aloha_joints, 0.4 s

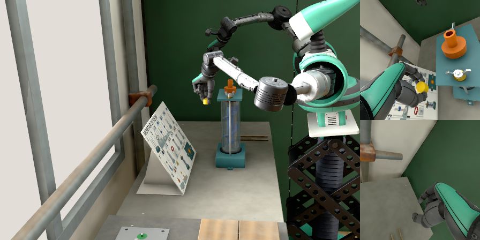R joints 148 38 -122 103 91 -92 100, 519 -201 401, 1 0 -100, 68 -73 0, 16, tips 15 25 125, 15 69 125, 6 44 74, -10 40 66, -21 39 59. L joints 101 60 -78 110 99 -66 -4, 492 140 318, 0 -1 -100, -59 81 -1, 22, tips 15 -28 124, 24 -65 126, 6 -65 125, -10 -42 56, -22 -42 51. Torso joints 242. Base. Camera 165 1783 795, 25 -91 -32, -97 -25 -5
[1.755, 1.053, -1.368, 1.914, 1.732, -1.147, -0.073, 0.23, 0.015, -0.028, 0.124, 0.024, -0.065, 0.126, 0.006, -0.065, 0.125, -0.010, -0.042, 0.056, -0.022, -0.042, 0.051, 2.586, 0.659, -2.134, 1.790, 1.590, -1.602, 1.745, 0.17, 0.015, 0.025, 0.125, 0.015, 0.069, 0.125, 0.006, 0.044, 0.074, -0.010, 0.040, 0.066, -0.021, 0.039, 0.059, 0.242, 0.000, 0.000, 0.000]

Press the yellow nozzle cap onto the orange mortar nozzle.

[1.932, 0.921, -1.290, 1.997, 1.721, -1.308, 0.304, 0.07, 0.016, -0.046, 0.119, 0.023, -0.055, 0.123, 0.006, -0.056, 0.122, -0.011, -0.043, 0.056, -0.021, -0.041, 0.051, 2.588, 0.660, -2.134, 1.790, 1.591, -1.603, 1.744, 0.17, 0.016, 0.025, 0.125, 0.015, 0.068, 0.125, 0.006, 0.044, 0.074, -0.010, 0.040, 0.065, -0.021, 0.039, 0.060, 0.241, 0.000, 0.000, 0.000]
